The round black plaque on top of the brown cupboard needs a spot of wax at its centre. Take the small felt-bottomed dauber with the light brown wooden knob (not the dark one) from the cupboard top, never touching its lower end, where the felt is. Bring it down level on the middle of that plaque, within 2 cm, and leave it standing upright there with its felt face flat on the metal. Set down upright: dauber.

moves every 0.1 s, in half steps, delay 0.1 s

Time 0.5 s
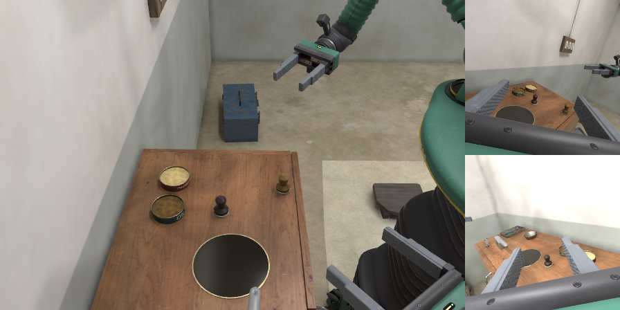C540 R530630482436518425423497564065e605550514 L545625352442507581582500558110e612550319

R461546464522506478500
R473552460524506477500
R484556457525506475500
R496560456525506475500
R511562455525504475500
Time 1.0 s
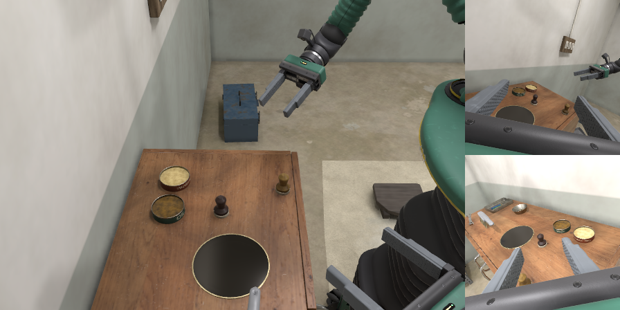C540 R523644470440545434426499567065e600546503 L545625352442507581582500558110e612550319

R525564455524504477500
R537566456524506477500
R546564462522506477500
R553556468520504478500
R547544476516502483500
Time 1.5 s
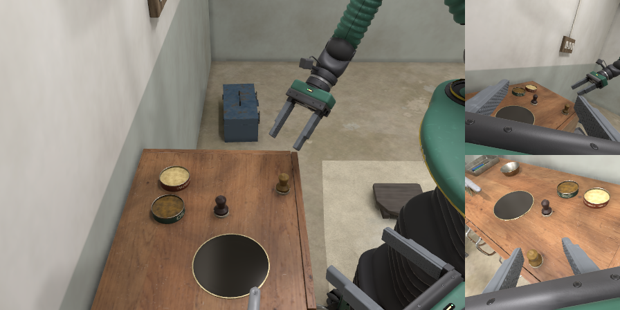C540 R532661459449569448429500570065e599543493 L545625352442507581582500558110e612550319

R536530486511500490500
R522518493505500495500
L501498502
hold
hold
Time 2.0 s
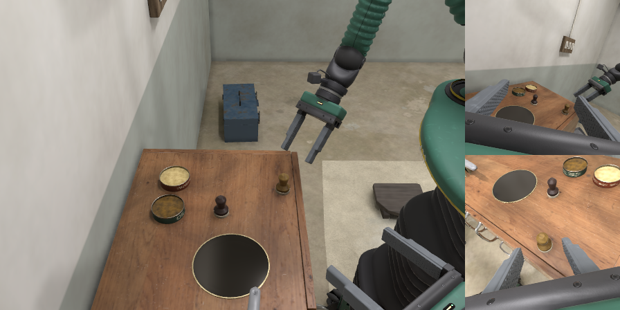C540 R537666457453574452429500570065e598543491 L545625352442507581582500558110e612550319

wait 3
R503498505
hold
R501498502
hold
hold
R500502500
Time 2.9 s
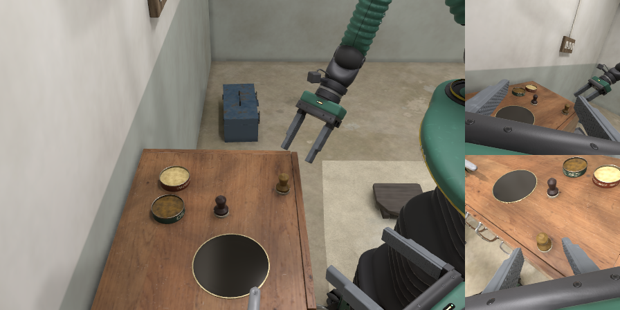C540 R537665457453574452429500570065e598542491 L545625352442507581582500558110e612550319

R494512492
R483526484502500499500
R475538475
R472546471
R475540475
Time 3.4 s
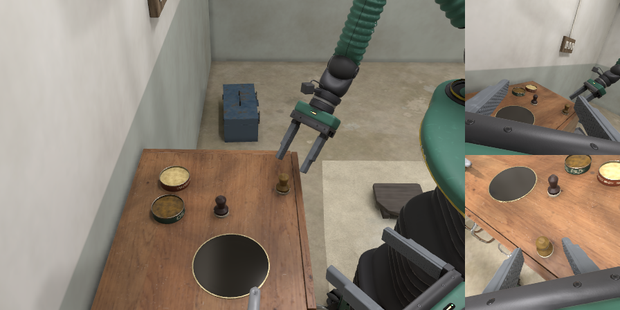C540 R532673452453575453429500570065e590549490 L545625352442507581582500558110e612550319

R481530483
R487522487
R490518489
R493510494
hold
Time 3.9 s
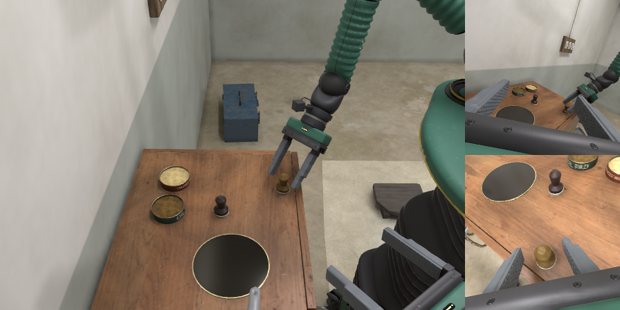C540 R528679448453575453429500570065e584555488 L545625352442507581582500558110e612550319

hold
hold
hold
R501498502500502500460
R501500502500502500460
R501500502500500500460
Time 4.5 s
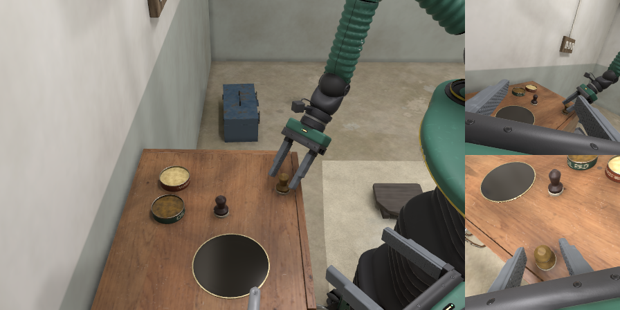C540 R528679448453575453430500571041e584554488 L545625352442507581582500558110e612550319

R501500502500500500460
R501498502
hold
R502496500
R502482500
R500466500
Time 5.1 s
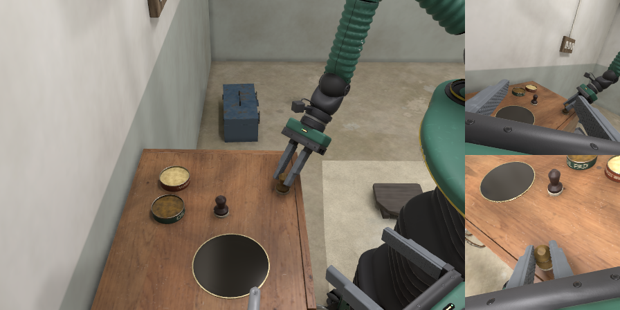C540 R528679448453575453430500571024e585553488 L545625352442507581582500558110e612550319

R495448488500498502500
R486438474
R471450448498496500500
R458468428498492500500
R450486418500492500500
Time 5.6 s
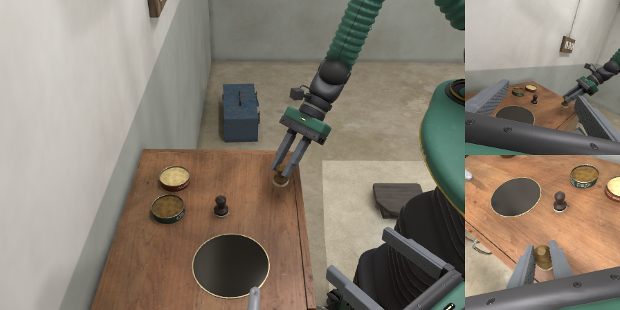C540 R524666439454574452428500569024e590547484 L545625352442507581582500558110e612550319

R450494416500492500500
R453496415500492502500
R453494415500492502500
R453496415500492502500
R450496416500492502500
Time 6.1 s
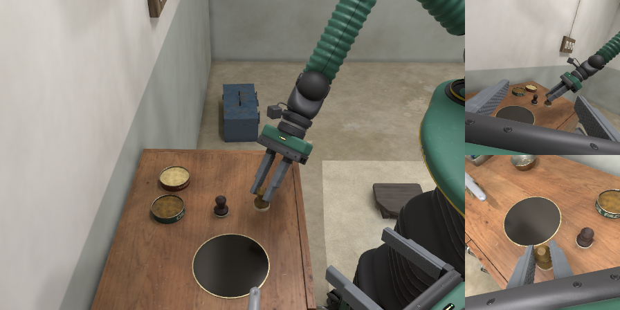C540 R510665416458575449423500563024e581556479 L545625352442507581582500558110e612549319

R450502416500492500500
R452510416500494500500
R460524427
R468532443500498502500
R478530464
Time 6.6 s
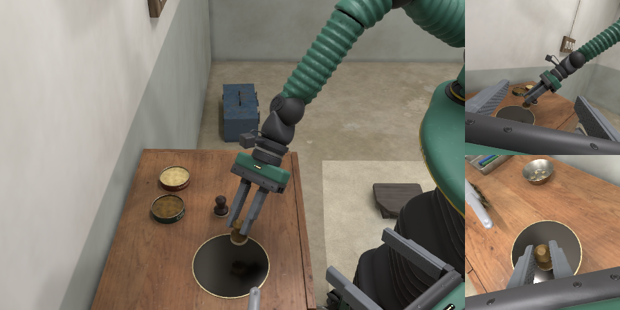C540 R498669395461575446419501559024e575566458 L545625351442507581582500558110e612549319

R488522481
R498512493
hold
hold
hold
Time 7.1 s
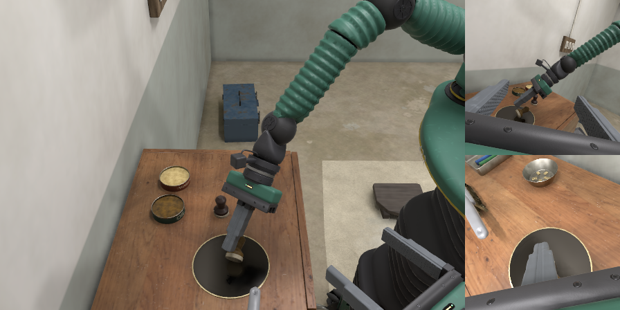C540 R495673390461575446419500559000e574569455 L545625352442507581582500558110e612549320

hold
R512496519500496500540
R520492538502490499540
R529490560504480499540
R536494572505472497540
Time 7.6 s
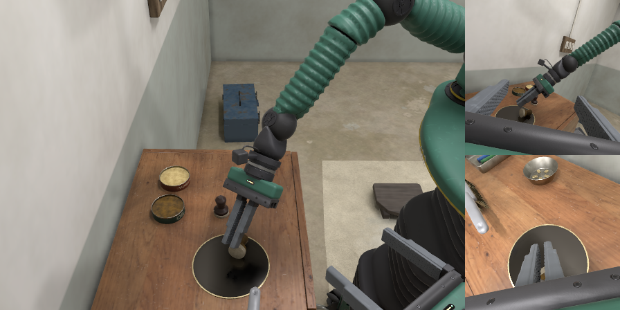C540 R497672395464575445416500554023e575566460 L545625352442507581582500558110e612549320

R537502577505470497529
R536510572505470495500
R529510558505478497500
R521510542503486497500
R513506522
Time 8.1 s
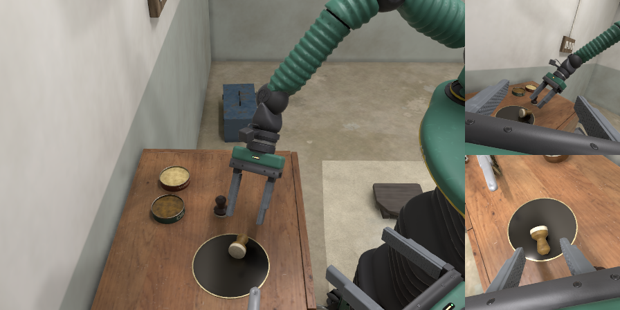C540 R505673412478578442406499534059e575565468 L545625352442507581582500558110e612549319

R506502510
hold
hold
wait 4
R504500501
hold
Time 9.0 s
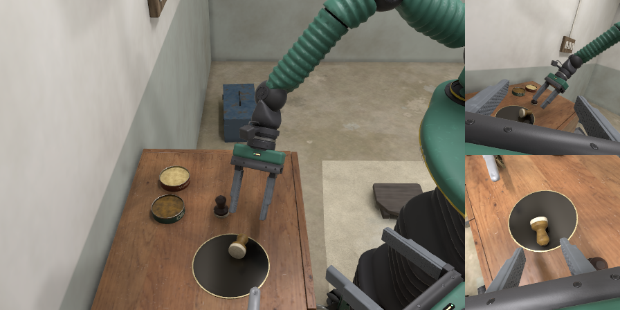C540 R506674414480579442405500532059e574565468 L545625352442507581582500558110e612549319

hold
hold
R499510494500498502500
R496522485500496502500
R493530478500494500500
R493532478
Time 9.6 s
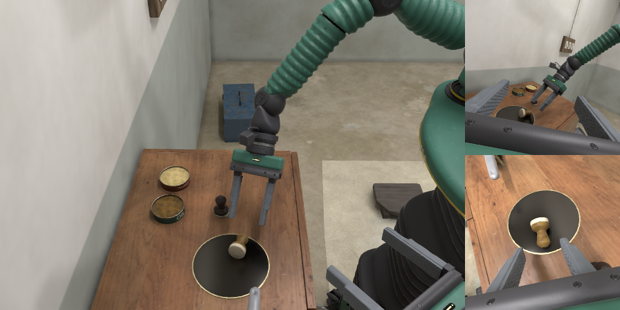C540 R505678411482579441405500530059e572570466 L545625352442507581582500558110e612549319

R495530480500498502500
R496522485
R497516489
R498512491500500500500
R499512494
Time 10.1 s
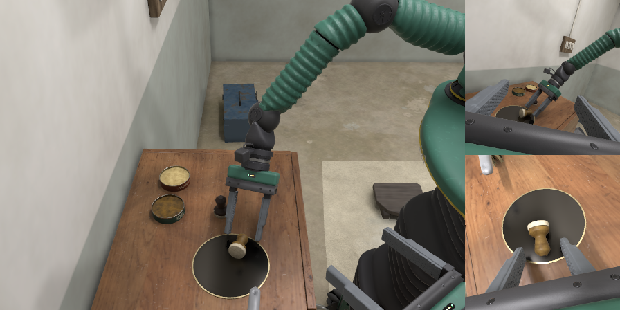C540 R503684407482579441404500529059e570576464 L545625352442507581582500558110e612549319

R499510494
hold
hold
hold
R501498502500500500497
R502500500500500500496
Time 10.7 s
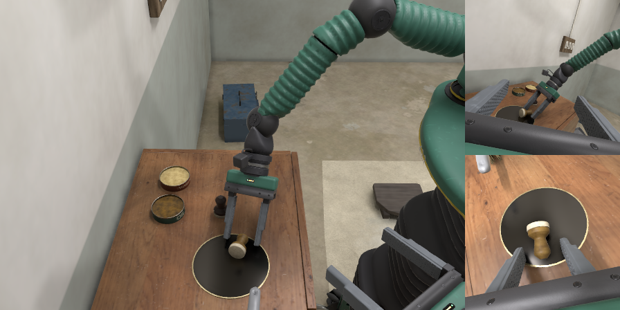C540 R503685406482579441404500529059e569577463 L545625352442507581582500558110e612549319

R504500501
R503498503500500500497
R501498502
R502498500500500502497
hold
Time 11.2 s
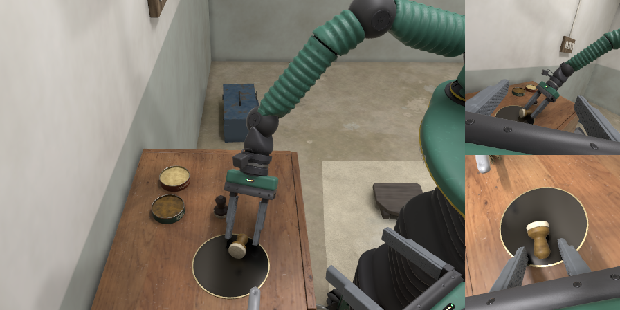C540 R503685406482579441404500529049e569577463 L545625352442507581582500558110e612549319

R503498503500500500497
R503500503
R501500502500500500497
hold
R504498501500500500497
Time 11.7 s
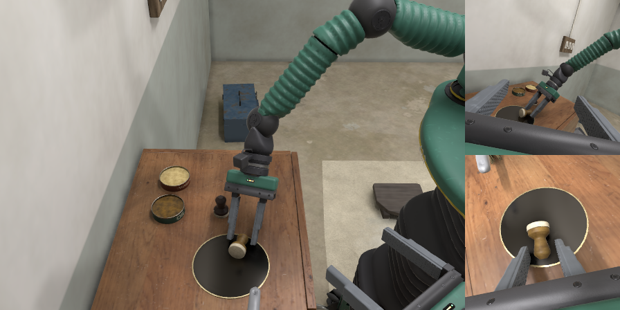C540 R503685406482579441404500529043e569577463 L545625352442507581582500558110e612549319

R504498501
R503498503500500500497
hold
R501500502500500500497
hold
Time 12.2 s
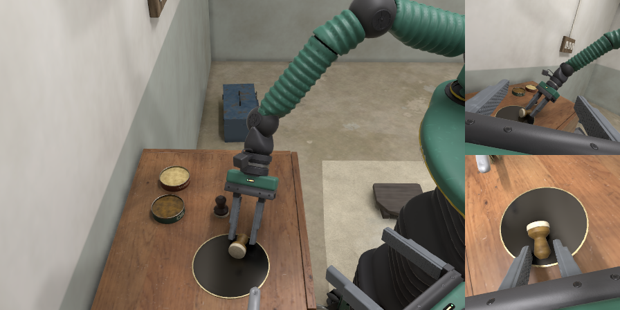C540 R503685406482579441404500529034e569577463 L545625352442507581582500558110e612549319

R502498500500500500497
R504498501
R504498501500500502497
hold
R501498502500500500497
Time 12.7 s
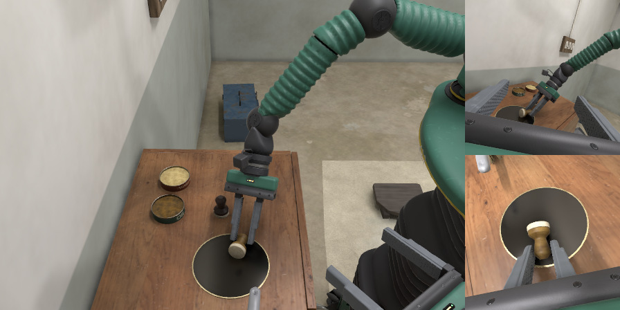C540 R503685406482579441404499529028e569577463 L545625352442507581582500558110e612549319

hold
R503500503500500500497
R504500501
hold
R502500500500500500496
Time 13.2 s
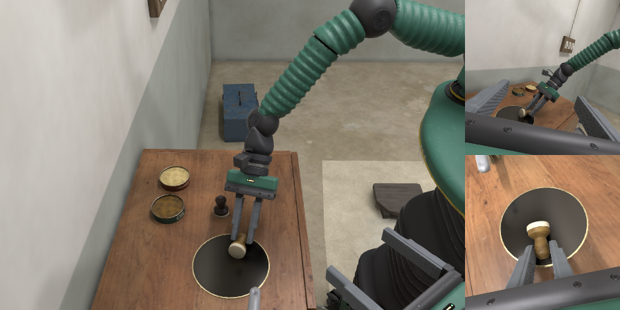C540 R503685406482579441404499529025e569577463 L545625352442507581582500558110e612549319

R501500502500500500509
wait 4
R502488499500500500509
R501476494
R500468492498500500500
R500468492
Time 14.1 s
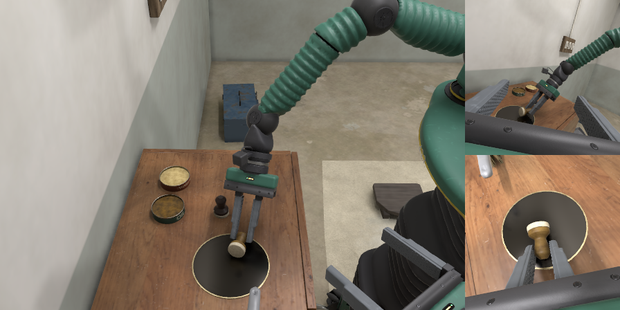C540 R502682404482579441404500529025e570575462 L545625352442507581582500558110e612549319

R499468494
R499470494
R499472494
R501474494
R501482496
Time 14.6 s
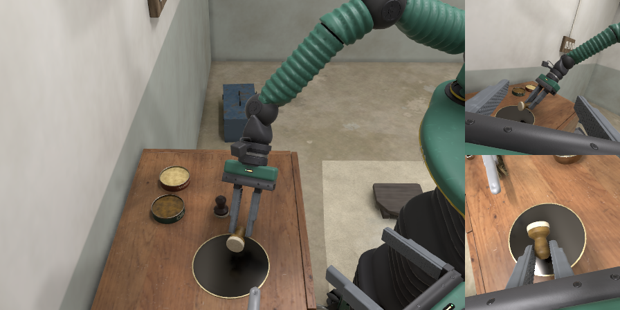C540 R502674402482579441404500529025e572571460 L545625352442507581582500558110e612549319

hold
hold
hold
R503500503500500500506
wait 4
Re498506501
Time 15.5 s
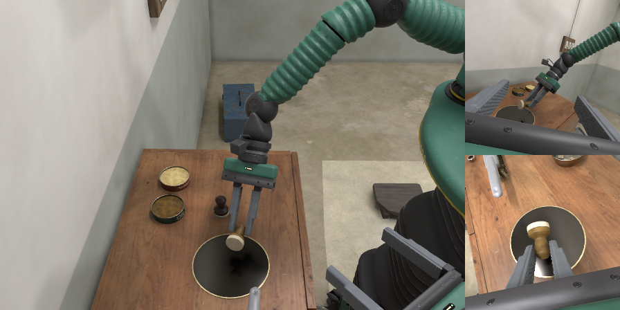C540 R502674402482579441404500529025e573570460 L545625352442507581582500558110e612549319

Re492508523
Re491512539
Re490516543
Re490520541
Re491522537
